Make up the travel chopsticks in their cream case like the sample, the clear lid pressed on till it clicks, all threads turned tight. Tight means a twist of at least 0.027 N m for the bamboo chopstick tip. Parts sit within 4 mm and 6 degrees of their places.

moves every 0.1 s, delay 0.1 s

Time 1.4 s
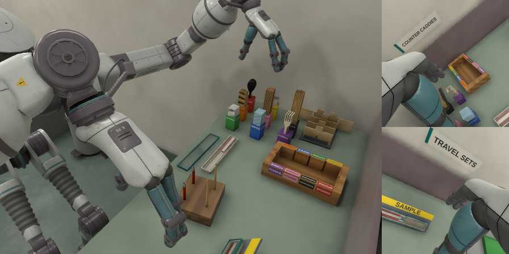C536 R485597326500600500573500431119t521486652i530630654m506630655e373570281 L562597479499600501427499568119t521514652i530370654m506370654e487619555

hold
R500498500 L500498500
R500494500e504506499 L500495500e501497499
R499489501e507509499 L499490501e501493498
R499486501e507504500 L499485500e501489499
R500482500e507500501 L499481500e501485499
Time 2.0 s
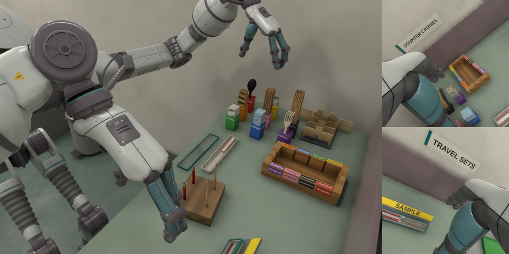C536 R485593326500600500573500431119t521486652i530630654m506630655e375572281 L562593479500600501427499568119t521514652i530370654m506370654e487616554

R500478500e507496502 L500478500e501481499
R500473500e506491503 L500473500e501476499
R500474500499500500500e505489503 L500474500500500500500e501476500
R500479500e504490503 L500479500e500481500
R500482500e502490502 L500482501e499483500
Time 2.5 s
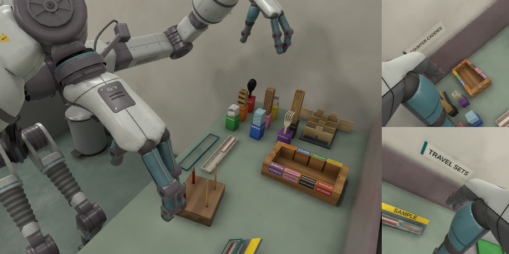C536 R485579326500600499573499431119t521486652i530630654m506630655e378568282 L562580479500600501427499568119t521514652i530370654m506370654e488604554

R500481500500500500500e502487502 L500480500e499481501
R500478500e502486503 L500478500e499479501
R500479501e502487503 L500480500e499481501
R500481501e502487503 L500481500e499482501
R500482500e502488502 L500481500e499482501
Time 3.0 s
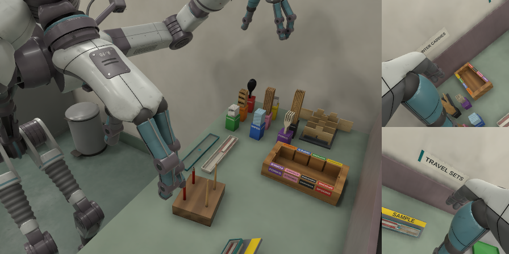C536 R485569326500600499573499431119t521486652i530630654m506630655e379561284 L562569479500600501427499568119t521514652i530370654m506370654e488593554

R500478500e501485503 L500479500500500499500e499480501
R500480500e501486503 L500480500e499482501
R500484500e500488502 L500483501e499484500
R500481500e500486503 L500481501499500500500e499481501
R500481500e500486503 L500482500e499481501
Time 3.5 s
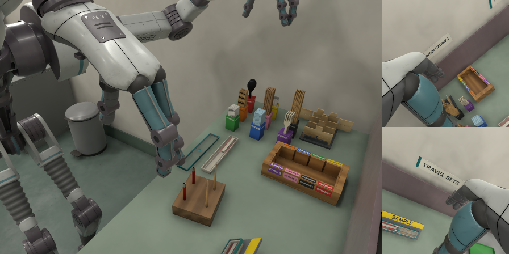C536 R485558326500600499573499431119t521486652i530630654m506630655e380553285 L562558479500600500427500568119t521514652i530370654m506370654e487582554

R499482500e500487503 L500482500e499482501
R500481500e500486503 L500481500e498480500
R500480500e499484504 L499480500e498479502
R500479501499500499500e499483504 L499479500e498477501
R500479501e499484505 L500479500e498476502
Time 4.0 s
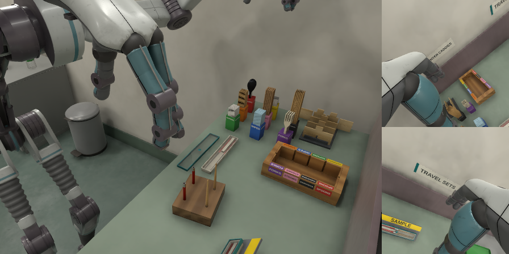C536 R485547326501600499573499431119t521486652i530630654m506630655e380545287 L562548479500600500427500568119t521514652i530370654m506370654e487571555

R500478501e499483506 L500478501e497475503
R500480500e498483506 L500479501e496476503
R499480500e498484507 L500480500e496476504
R500481499e498486508 L500481500e495475504
R501484499e497487509 L500483499e494475505
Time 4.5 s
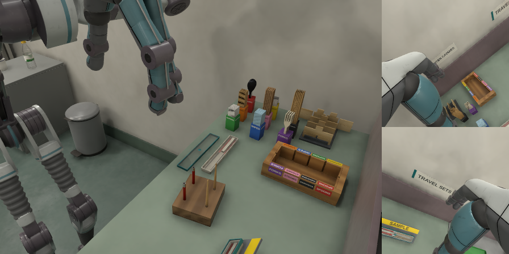C536 R484535326501600499573498431119t521486652i530630654m506630655e379536291 L562536479500600500427500569119t521514652i530370654m506370654e485557557

R501489500501500500500e495488509 L501488499e493477506
R501495499501500501500e498496508 L501494499501500500500e495483504
R502501498e503506505 L501499499e498492500
R502505498e504510502 L502502498500500501500e501499499
R501502499500500500500
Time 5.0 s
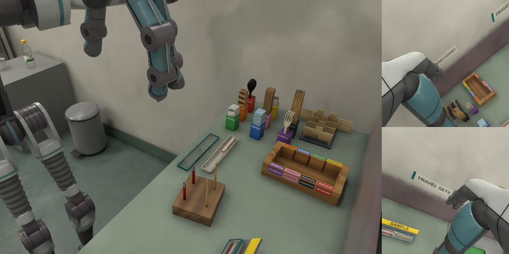C536 R485535326499600500573500432119t521486652i530630654m506630655e379536294 L562534479499600501427499569119t521514652i530370654m506370654e483549558

hold
hold
hold
Lm500501500
Li498500500m500515501
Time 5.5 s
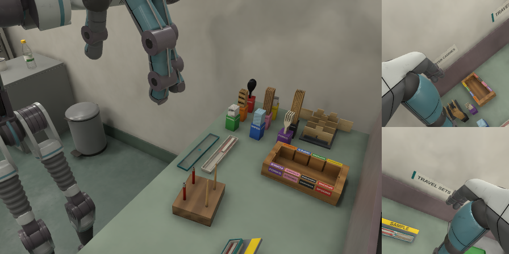C536 R485534326500600500573500432119t521486652i530630654m506630655e379536294 L562533479499600501427499569119t521514652i530370654m506370654e483549558

Li495500500m500553484
Li493500499m502570455
Li494500499m503554446
Lm502522460
Lm501505483
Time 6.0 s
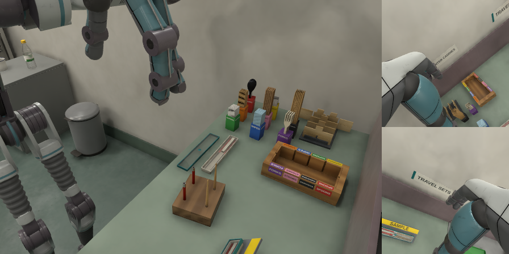C536 R485534326500600500573500432119t521486652i530630654m506630655e379536294 L562533479499600501427499569086t521514652i522371653m508445602e483549558

Lm500502492
Lm500500495
hold
hold
Ri498500500m500484500
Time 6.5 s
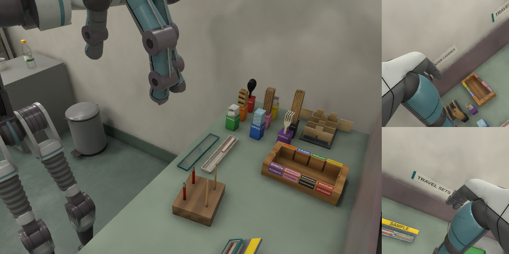C536 R485534326500600500573500432119t521486652i530630654m506630655e379536294 L562533479499600501427499569086t521514652i522371653m508445593e483549558

Ri495500500m500452488
Ri493500499m502431459
Ri494500499m503445442
Rm503474454
Rm501494478
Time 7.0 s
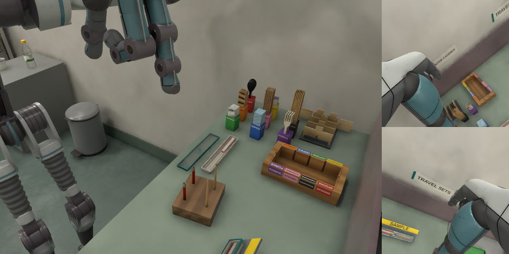C536 R485533326500600500573500432085t521486652i522629653m508555600e379535294 L562533479499600501427499569086t521514652i522371653m508445593e483549558

Rm500499493
Rm500500498
hold
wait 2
R503507506500497500500t500503501i500489502e497497499 L496508496498499501500t500497501i500511502
R507517513500493500500t500507501i500486502e495496498 L491518491496497502500t500493501i500514502
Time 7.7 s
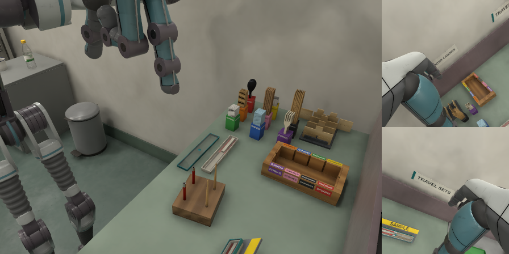C536 R485534326500600500573500432085t521486652i522629653m509554593e378535294 L562533479499600500427499568085t521514652i522371653m508445593e483551558

R511528521500488500500t500510501i500485501e498507498 L486530486493496504500t500490501i500515501
R514536527500485500500t500510500i500489500e504519501 L483537482490496505500t500490500i500512500
R516541530500483500500t500510500i500489500e507527503 L481543479489495506500t500490500i500511500
R517541531500482499500t500510500i500489500e507527504 L480544478489494506500t500490500i500510500
R516543531501481500500t500511500i500489500e507529505 L478545478489494506500t500489500i500510500
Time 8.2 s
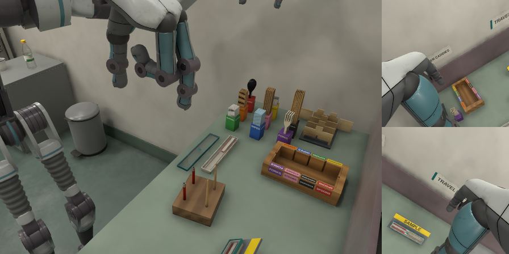C536 R492551339499600499588500453059t522501653i522607654m509554593e380544295 L553552469492598484421504562060t522499653i522394654m508445593e480582551

R516543532501481500500t500511500i500489500e508529506 L477545478489495506500t500489500i500511500
R516542532501481499500t500511500i500489500e508528508 L477544478489495506500t500489500i500511500
R516544532501482499500t500511500i501489500e508529509 L478546478489495506500t500489500i501511500
R517543532501482499500t500511500i501489500e510527510 L479546478489495506500t500489500i501511500
R517545532500481500500t500510500i500496500 L478546477489494506500t500490500i500504500
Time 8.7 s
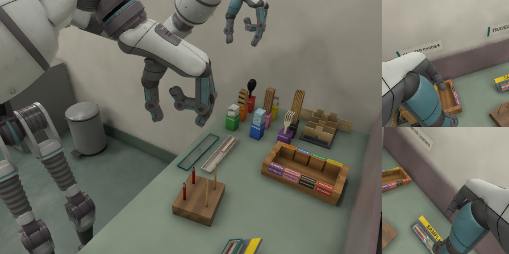C536 R501575357500600499599500486034t522518653i522589654m509554593e386558300 L540576456485591462415507552034t522482653i522410654m508445593e465613542

R516544531500481500500t500510500i500496500 L478546477489494506500t500490500i500504500
R516543532501482499500t500510500 L478545478489495506500t500490500i500503500
R516543532501482499500t500501500i500496500m500500499 L477546478488495506500t500499500i500504500m500500499
R517543532501482499500t501510498i502485497m500500497 L477546477488494506500t501490498i502515497m500500497
R517543531500482500500t500501500i500499500m499500500e514520518 L477547477489494506500t500499500i500501500m501500500
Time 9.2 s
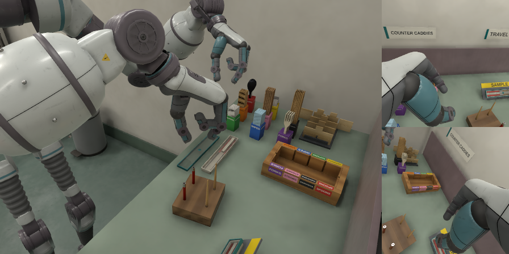C536 R510598374500600499598500521019t522529653i523583654m509554593e393572308 L527600442480579442409507540019t522471653i523417655m508445593e441638532

R516544531500482500500t500502500i500500501m500500501e515518520 L478547478489495506500t500498500i499500500m500500501
R516543532500481499500t499499501i499508502e516519522 L478547478489495506500t500491498i500505499m500500499
R516543532501482499500 L479548478489495505500t499500501i499497501m500500501
R515540529501483500500 L482550479490495505500i499495501m500500501
R514535525500485500500 L486550480490495505500
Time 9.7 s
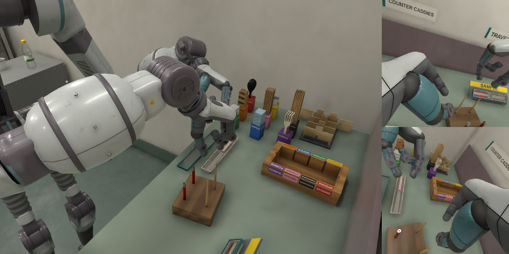C536 R519622391500600500585501553016t521532653i523583655m509555593e403582321 L515625429479563425405504530010t522464653i523422654m509446592e410653518

R511526519500489499500 L490548482491495504500e460506492
R506518513500491499500 L493544485493496504500e473498512
R503508506500481499500 L495532490495497503500e486494518
R501502502500470500500 L498521494497498501500e492496510
R501499500500465500500 L500511497
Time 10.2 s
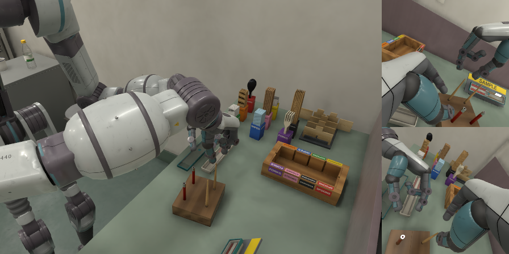C536 R523632399500600499564500577016t521533653i523584655m509555593e409585330 L511647421481551416403501523016t521468654i523417655m509445593e397654519

R500500500500463501500e524479519
R500501500500462501500e529465519
R501498499500466500500e529462522
R500499500500479501500
hold
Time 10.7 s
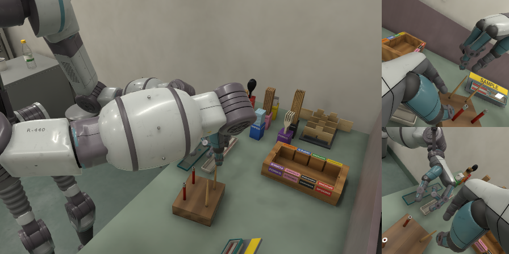C536 R523632399501600500505500600016t521533653i523584655m509555593e421572340 L511648420481550416403501522016t521468654i523417655m509445593e396653519

R499501499500499501500
hold
hold
R498509498499500500500t500503500i500497500e499501498 L497502496500500501500t500497499i500502500
R497520496t500502500e498506498 L493503493t501495499i501503499m500500499
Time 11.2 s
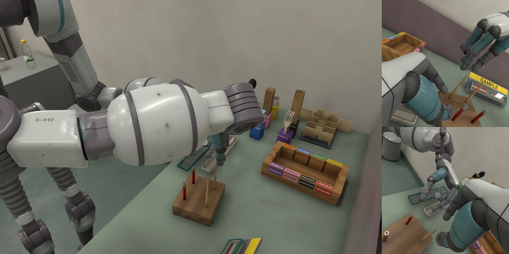C536 R523633399500600500502500600016t521533653i523583655m509555593e421572340 L511649420481551416403501522016t521468654i523417655m509445593e396654519

R497533496t501509498i501491498m500500498e498514503 L492503492499500501500t501491498i501506498m500500497
R499540498t500502500i500497500m499500500e499519509 L494502493t501500500i500501500m500501500
R500538500t500502500i500497500m500500501e500518510 L497501496t500498500i500503500m500500499
R500533500t500507498i501492498m500500498 L499500499t500494499i501507499m500500497
R500524500t499500500i500501500m500500501 Lt501488497i502512497m500500496
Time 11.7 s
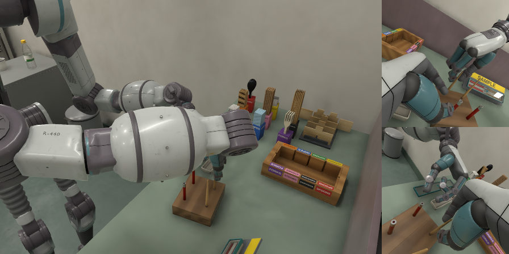C536 R522651398500600500502500600007t522538653i523577655m508554593e421581344 L508650417481550415403500522008t522462653i523422654m509446592e394654517

R500516500t500499501m500500501 Lt499504501i499496501m500500502
R500508499 Lt499508502m500500503
Lt499509502
Lm500500501
Lm500500501
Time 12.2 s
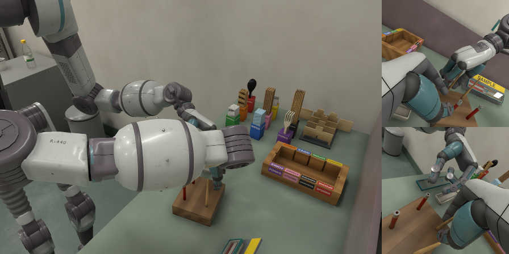C536 R522657397500600500502500600008t522538654i523578655m508555593e420583345 L508650417481550415403500522011t521464653i523420655m509446592e394654517

Rt500503500i500499500 Lt500498500i500501500
R499501501t500506500i501495500 Lt500496499i500503499
R498501502t500506500 Lt501492499i501506499m500500497
R498501502500500501500t500506500i501495500 Lt501500500i500499500m499500500
R499500500t500505500i500495500 Lt500498500i500502500m500500499
Rt500505500i500495500 Lt499504501i499498501m500500502
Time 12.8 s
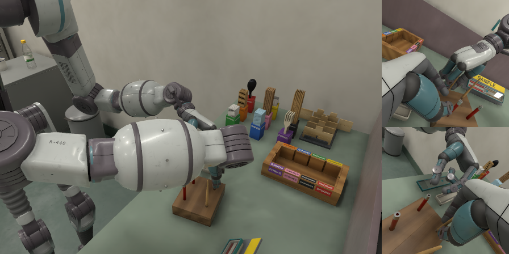C536 R522657398499600499502501600000t522545654i524573655m508555593e420584345 L508650417481550415403500522005t522459653i524422654m508446592e394654517

Ri500497500
Rt500505498i501496498m500500499 Li500499500
R500499500t501509497i502492497m500499496 Lt500501500
R500492501t501512496i502489496
R499483501t501511496m500500496
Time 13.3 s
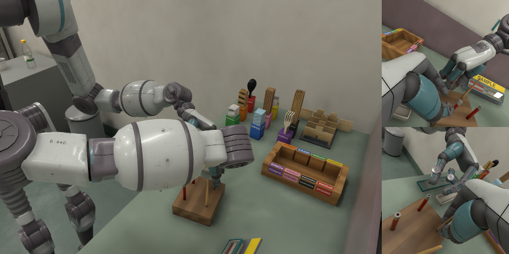C536 R521657398499600499502501600000t521548653i525571655m509554591e420583345 L508650417481550415403500522008t521462653i524422655m509446593e394654517

R497472501t501511496i501489496m500500496e498486487
R494464502t502511496m500500496e497482482
R486460505m500500496e492483477
R477465509e487489475
R472480511m500500496e485496477
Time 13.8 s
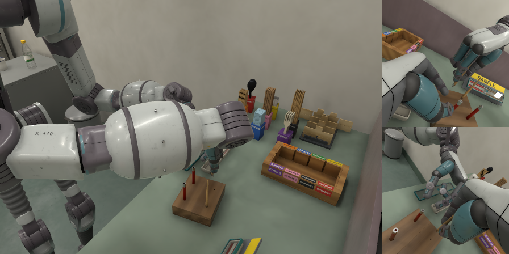C536 R517640400500600499502501600000t521548653i524570654m509554585e417575334 L508650417480549415403500522008t521462653i524422655m509446593e394654517

R472496512e485503481 L500501499
R478504509m500500496e488506487 L499504494e505497509
R486504506e492505492 L498507488e508495514
R494502503m500501498e496503497 L497510484e505498505
R498502502e499502500 L496512482501500500500e500502493
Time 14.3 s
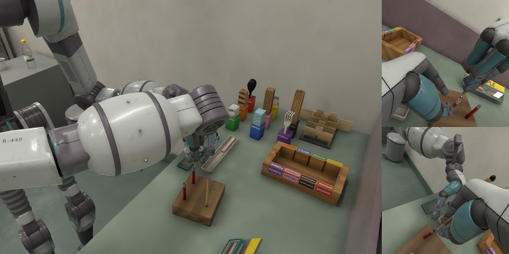C536 R506638405500600499502501600000t521548653i524570654m509554580e411577328 L507652414480550415403500523008t521462653i524422655m509446593e396653520

L496509485e498504489
R500500499 L497507489e498503491
L498506493e498502494
L499502495
L499501497
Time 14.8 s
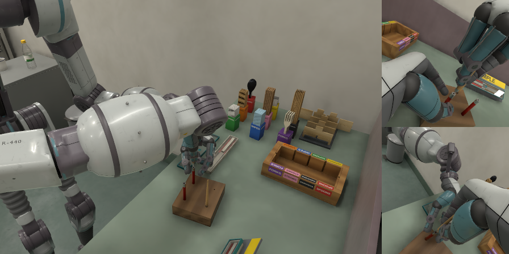C536 R505638405499600499502501600000t521548653i524570654m509555579e411577328 L506656407480550416403500523008t521462653i524422655m509446593e395655516

L500501499
hold
Lt500498500
Lt500495500i500503500
L500500500t500495500
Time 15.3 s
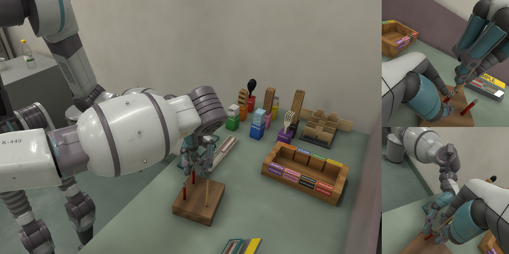C536 R505638405499600499502501600000t521548653i524570654m509555579e411577328 L505656407480550416403500522006t521460653i524422655m509446593e395655516

Lt500495500i500504500
Lt500495500i500504500
Lt500495500i500504500
Lt500501500i501504501
Lt500501499i501504500
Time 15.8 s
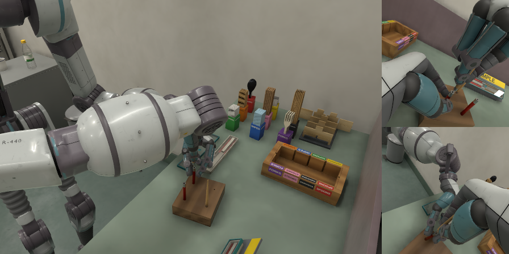C536 R505638405499600499502501600000t521548653i524570654m509555579e411577328 L505656407480550416403500522000t521455654i524428655m509446593e395655516

Lt500498499i500501499
Lt500492498i500504498m500500499
Lt501487497i501507497m500501496
Lt502486496i502511496
Lm500500496
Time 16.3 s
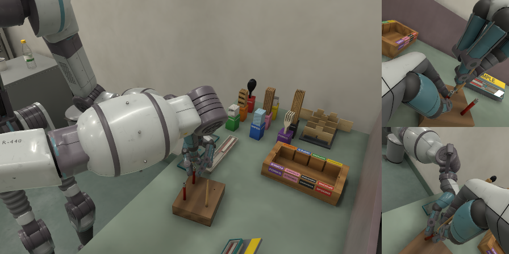C536 R505638405499600499502501600000t521548653i524570654m509555579e411577328 L505656407480550416403500523000t521453653i524429654m509446590e395655516

Rt504511497m500501499 Lt502488497m500500496
Lm500500496
Lm500500496
Lm500500496
hold
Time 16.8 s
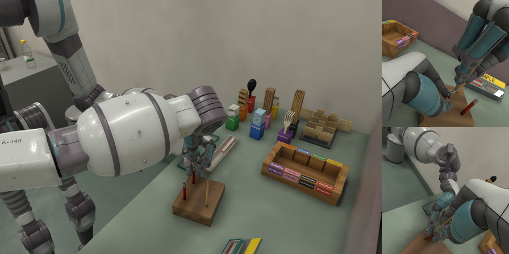C536 R505638405499600499502501600000t522548653i524570654m509556578e411577328 L505656407480550416403500523000t521453653i525429654m509446584e395655516

Lm500500496
hold
R502502499
R503503499 Lm500499498
R503503499
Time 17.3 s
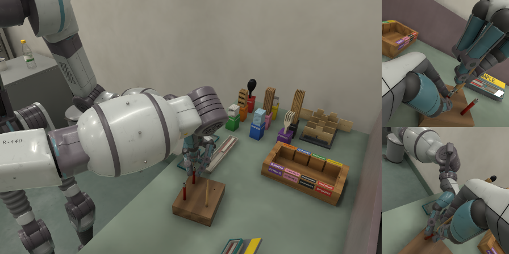C536 R506638404499600499502501600000t522548653i524570654m509556578e412577328 L505656407480550416403500523000t521453653i525429654m509446580e395655516

R501503500
R500503500
R500503500
R501502499
R501502499t502512496 Lt501488496m500499500
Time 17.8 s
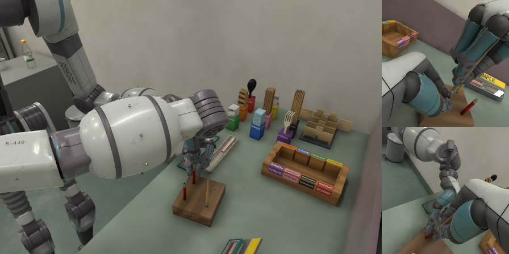C536 R506640404499600499502501600000t522548653i524570654m509556578e412578329 L505656407480550416403500523000t521453653i525430654m509445579e395655516

R501501499
R501502499
hold
R500500500
hold
hold
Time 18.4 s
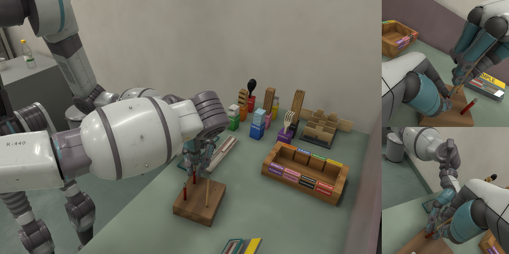C536 R507640404499600499502501600000t523548653i524570654m509556578e412578329 L505656407480550416403500522000t521453653i524429654m509444579e395655516

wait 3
R500501500500501500500
R500501500500506500500t501511496
R500501500500513500500
R500501499500523499500e486493480
R500501499500533499500
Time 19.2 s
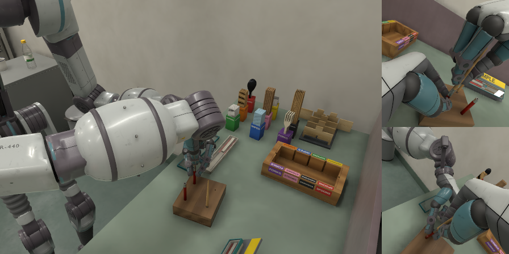C536 R507640404499600499522501598000t522548653i524570654m509556578e408577325 L505656407480550416403500522000t521452653i524429654m509444579e395655516

R499501499500536499500e482486474
R499501500501534499500e487481478
R500500500501532499500e492477483
R500500499501531500500
R500501500500530500500
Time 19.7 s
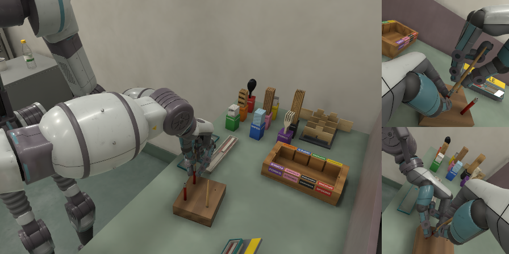C536 R507640404499600500575501566000t522547653i524570654m509556578e402568314 L505656407480550416403500522000t521452653i524429654m509444579e395655516

R499501500500531500500
R499501500500531499500
R500501499499534499500 Lt503490497
R500501499499539500500e506518513
R500501500499544500500
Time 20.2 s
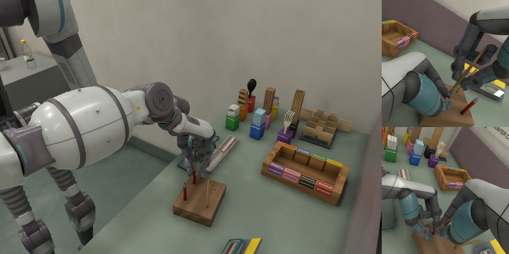C536 R506640403499600501600501509000t522547653i524570654m509556578e402573316 L505656407480550416403500522000t521452653i524429655m509444579e395655516

R500501501499548500500e519520529
R500502501498551500500
R500501501498552500500e527520544
R500501501498546501500t501508498i501494498
R500501500498527501500t500502500i500499500
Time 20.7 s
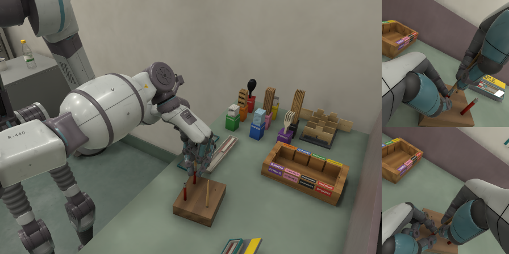C536 R506640404500600501569501427000t521547653i524570654m509556578e413585334 L506656407480550416403500522000t521452653i524428655m509444579e395655516

R499501500498510501500t501500500i500501500
Rt501500500
R499501499499497501500t501500500i500501500
R500501500499491500500t501499500i500501500
R501501500500483500500t501497499i499504500e494490484
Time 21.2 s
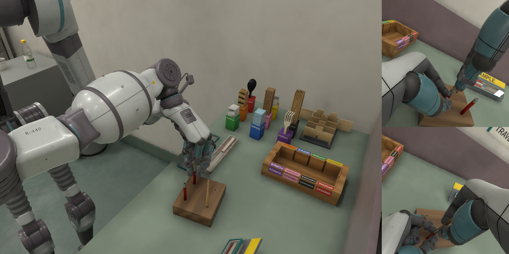C536 R506640403500600500567500425000t521545654i524571654m509556578e413585336 L505656406480550416403500522000t522452653i524428655m509444579e395655516

R501500500500467501500t501496499
R500499499500453501500i500502500e478480461
R499499499501448500500e474478459
R500499499502449500500t500499500m500498503
R501499499502454500500i500501500m500500505e482480474
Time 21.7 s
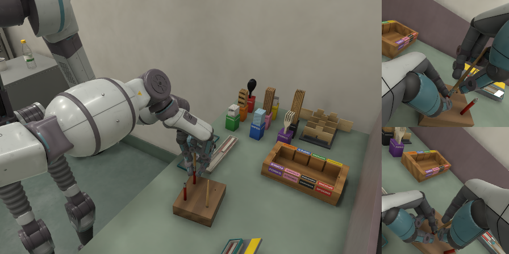C536 R506641404499600498600501496003t522541653i524574654m509556579e404575319 L505656406480550416403500523000t522452653i524428655m509444579e395655516

R501499500502458500500t500499501m500499510
R501499500502462500500i499502501m500501506e497472488
R501500500502467500500m500500503e502473493
R501499499502471500500m500500503
R500500500502471501500m500500503
